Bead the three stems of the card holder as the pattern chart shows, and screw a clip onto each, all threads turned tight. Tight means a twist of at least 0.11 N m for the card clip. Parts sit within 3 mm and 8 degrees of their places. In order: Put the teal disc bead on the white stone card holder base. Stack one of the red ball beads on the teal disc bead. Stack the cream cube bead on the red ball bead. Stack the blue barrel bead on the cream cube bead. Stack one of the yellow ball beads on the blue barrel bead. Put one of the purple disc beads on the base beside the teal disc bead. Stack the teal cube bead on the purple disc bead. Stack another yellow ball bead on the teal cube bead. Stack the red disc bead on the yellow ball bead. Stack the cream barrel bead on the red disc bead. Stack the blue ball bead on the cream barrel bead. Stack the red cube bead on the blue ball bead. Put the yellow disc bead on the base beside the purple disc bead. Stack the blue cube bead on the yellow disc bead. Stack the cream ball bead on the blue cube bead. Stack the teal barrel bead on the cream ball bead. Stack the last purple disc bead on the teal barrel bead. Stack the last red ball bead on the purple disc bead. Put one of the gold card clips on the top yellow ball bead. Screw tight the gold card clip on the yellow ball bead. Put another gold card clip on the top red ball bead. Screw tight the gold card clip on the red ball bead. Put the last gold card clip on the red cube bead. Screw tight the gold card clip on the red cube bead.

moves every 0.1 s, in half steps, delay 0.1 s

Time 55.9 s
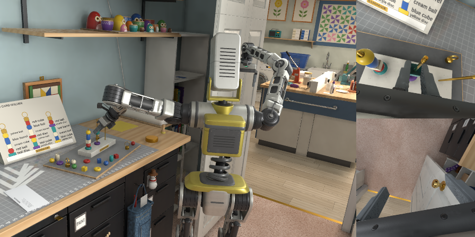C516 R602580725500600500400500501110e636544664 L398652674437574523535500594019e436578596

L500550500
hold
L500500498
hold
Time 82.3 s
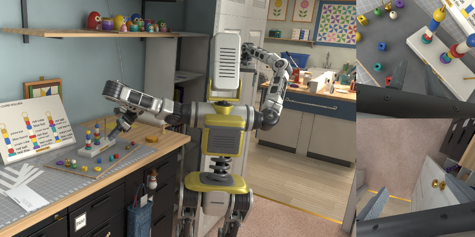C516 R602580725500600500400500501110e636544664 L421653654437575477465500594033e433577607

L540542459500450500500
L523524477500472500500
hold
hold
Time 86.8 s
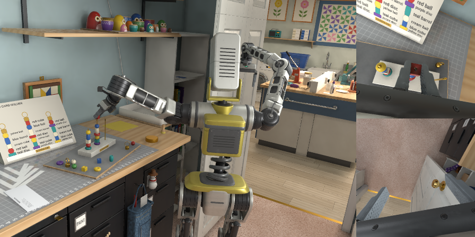C516 R602581725500600500400500501110e636544664 L399627673437574523535500594019e443566592

L502544500500500500514
L502532500
L500512500
hold
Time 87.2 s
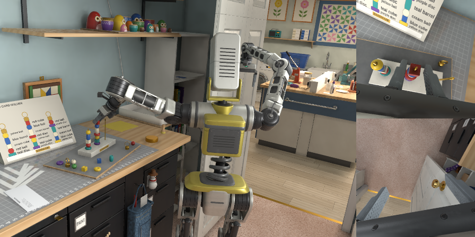C516 R602581725500600500400500501110e636544664 L398635674437574523535500594033e441568594

L500500500
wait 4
L500498500
Le499506496
hold
hold
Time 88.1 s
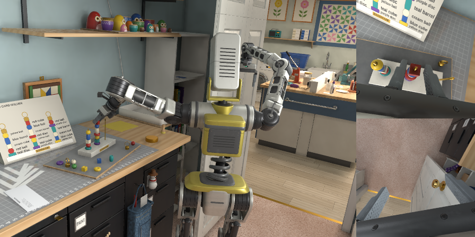C516 R602581725500600500400500501110e636544664 L398634673437574523535500594033e441569593

L524494487500494500500
L552488472500486500500
L570498444500470500500
L571518420500456500514
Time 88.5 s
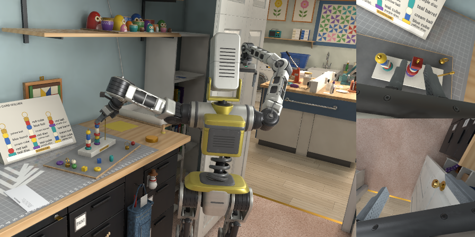C516 R602581725500600500400500501110e636544664 L404633671436574520530500595033e442567592

L555538402500446500500
L536550390498440498500e502500496
L517556383498438498500e503502494
L505558382500438500500e505498495
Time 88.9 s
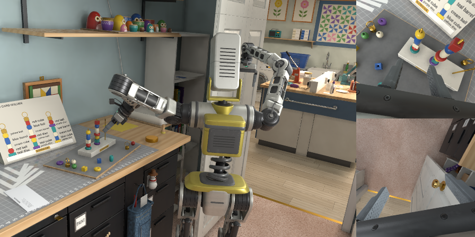C516 R603581725500600500400500501110e636544664 L415638654433574500500499600047e444565590

L499556381498438500500e503500494
L497554383498438500500e501504494
L497556385500438500500e501506492
L498554389500442500500e501506492
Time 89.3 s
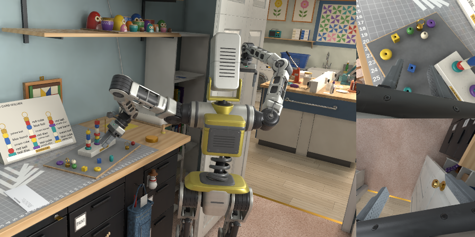C516 R602581725500600500400500501110e636544664 L415652626442574467451500587047e445565588

L500544407498452500500e499506494
L501532432498464500500e499506496
L501518464500480500500
L500506488
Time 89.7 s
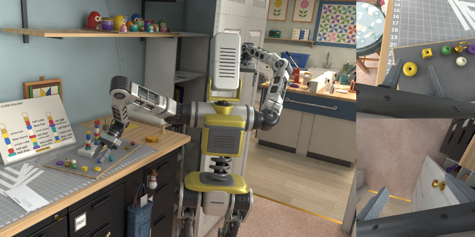C516 R602581725500600500400500501110e636544664 L415661607457574449424500565047e445567587

hold
hold
L500520500
L500540500
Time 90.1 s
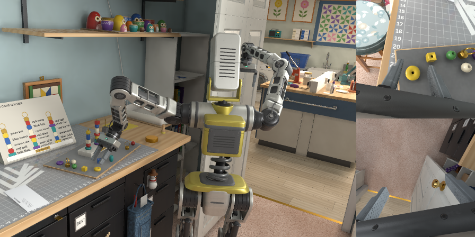C516 R602581725500600500400500501110e636544664 L415662605458574448422500562047e445567587

L500544502500500498500
L500536502
L500520500500500500500
L500508500
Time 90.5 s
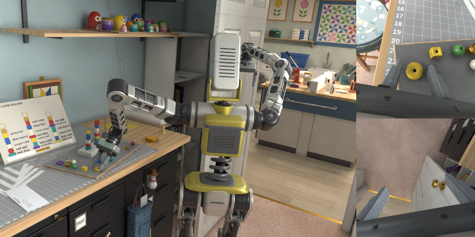C516 R602581725500600500400500501110e636544664 L415670605459575448422500562047e441571591

hold
L500500500500500500460
L500500500500500500460
L500500500500500500467
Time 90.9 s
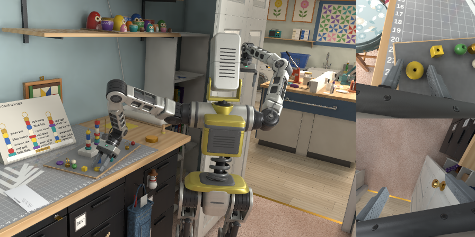C516 R602581725500600500400500501110e636544664 L415671605459574448422500562033e440572592

hold
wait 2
L500470518500508500500
L499442540500518500500e521478480
L498432578500534500500e513484490
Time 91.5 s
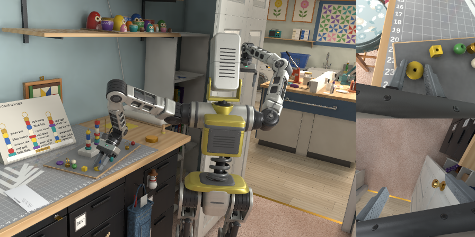C516 R602581725500600500400500501110e636544664 L415669607458575449423500564033e441571591

L494438612500548500500e497496508
L493442630500556500500e488504519
L495444634500558500500e485510522
L495444636500560500500e483514524
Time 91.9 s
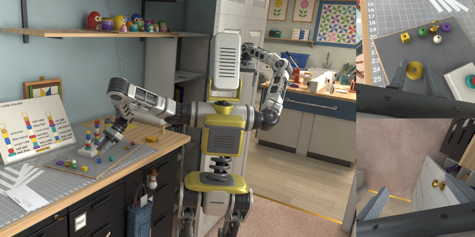C516 R602580725500600500400500501110e636544664 L414656627444575464446500584033e442569591

L493444636500558500500e481516526
L493446636502558500500e480520528
L493446636502558500500e480524532
L492446638502558502500e477526535
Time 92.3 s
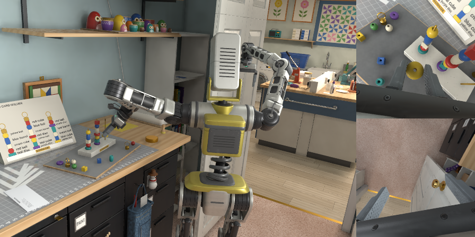C516 R602581725500600500400500501110e636544664 L413644656435575490486501599033e438573597

L493448634502556502500e477532537
L495456614502550500500e484526534
L497466588502538500500e487524527
L498482550502522500500e492514515
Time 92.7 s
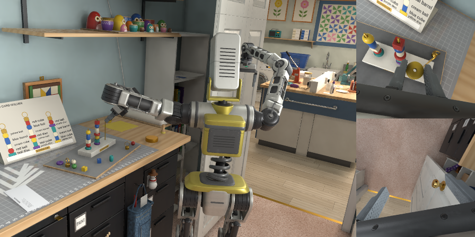C516 R602581725500600500400500501110e636544664 L412633683436575517526500597033e433579605

L498494518
hold
hold
L479502507
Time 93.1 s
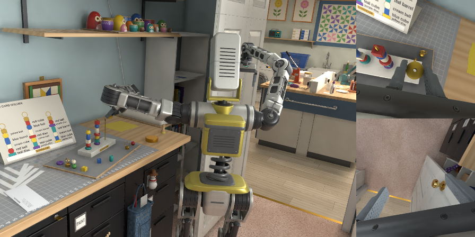C516 R602581725500600500400500501110e636544664 L412630690438575524535500594033e432580607

L462506515
L466514512
L481522506
L494542501
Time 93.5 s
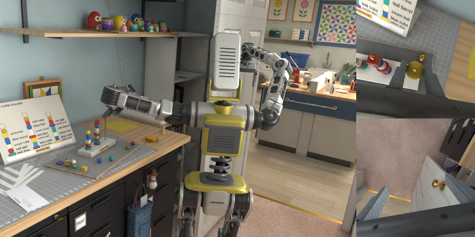C516 R602581725500600500400500501110e636544664 L407631692438575523535499594033e432581608

L498568502
L500600500
L500616500
L502610500
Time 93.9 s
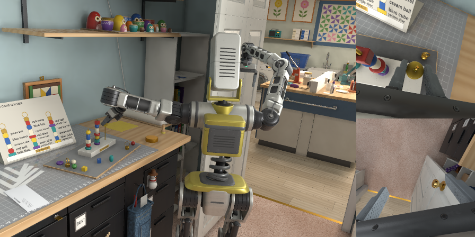C516 R603581725500600500400500501110e636544664 L405643692438575523535500594033e431583611

L502588498500500500515
L500550498
hold
L500500500
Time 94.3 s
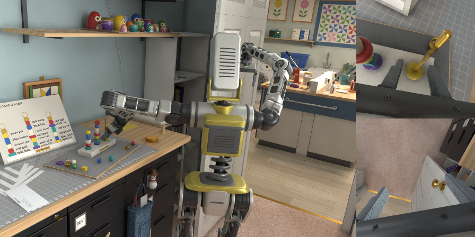C516 R602581725500600500400500501110e636544664 L405664692438575523535500594047e429589617

hold
hold
L524490487500496500500
L546482468500490500500
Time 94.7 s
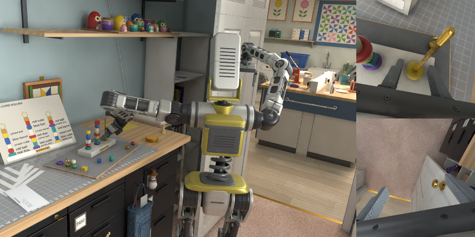C516 R602581725500600500400500501110e636544664 L406664692438575523534500594047e429589617

L547482431498480500500
L529490397498470500486
L512498376500462500500e518454454
L498500371500460500500
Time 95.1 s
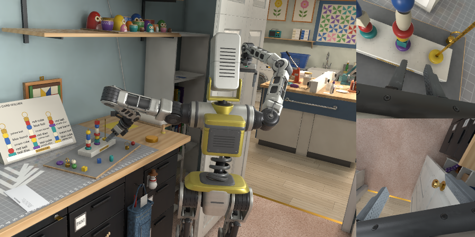C516 R602581725500600500400500501110e636544664 L414661675435575512519500598034e431583612

L492502370498460500500
L493504368498460500500
L492504370500460500500e530456455
L494502374500462500500e532462456
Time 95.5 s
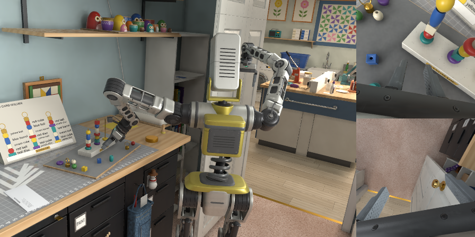C516 R602581725500600500400500501110e636544664 L413662652433574496493500600033e436572602

L495502395498468500500
L498502421498476500500
L499500458498486500500
L500500486500494500500
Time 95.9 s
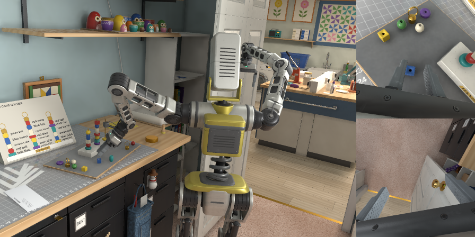C516 R602581725500600500400500501110e636544664 L412662628436574479469500595033e442565595

hold
hold
hold
hold
L500520500
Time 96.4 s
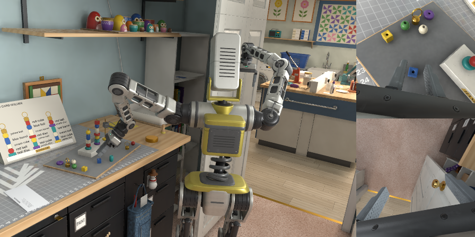C516 R602581725500600500400500501110e636544664 L412662627437574479468500595033e442565594

L500538500
L500542500
L500534500
L500520500
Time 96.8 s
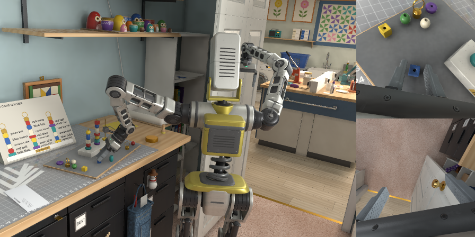C516 R602581725500600500400500501110e636544664 L411668627437574479468500595033e439569598

hold
hold
L500500498500500500467
hold
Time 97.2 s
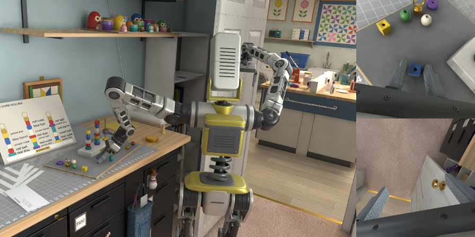C516 R602581725500600500400500501110e636544664 L411671627437574479468500595033e438570599

hold
hold
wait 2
L500470516500504500500e512486483
L499440536500512500500e523474475
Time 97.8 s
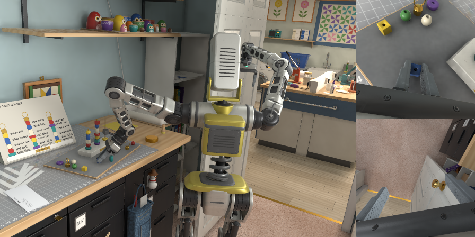C516 R602581725500600500400500501110e636544664 L411670627437574479468500595019e438570599

L497428572500522500500e518476484
L495432602500532500500e506490503
L495434620500536500500e495500509
L496434623500538500500e490506513
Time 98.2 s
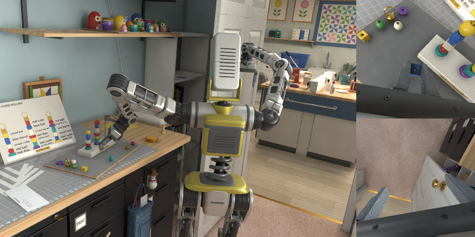C516 R602581725500600500400500501110e636544664 L411655644434574490486500599019e441566596

L497434621500538500500e488512519
L497434621500538500500e483518522
L496432623500538500500
L497434619502538500500
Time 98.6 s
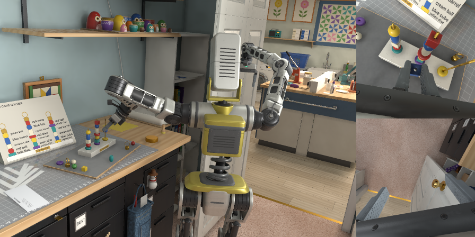C516 R602580725500600500400500501110e636544664 L411641670434575508513501599019e438569600

L499446601502534500500
L498458576502526500500
L499476542
hold
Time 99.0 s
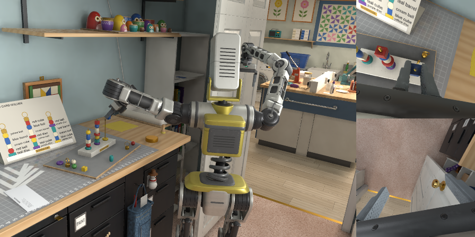C516 R602581725500600500400500501110e636544664 L410631688437575522533500594019e434574607

L500498502
L500500500500502500500
hold
hold
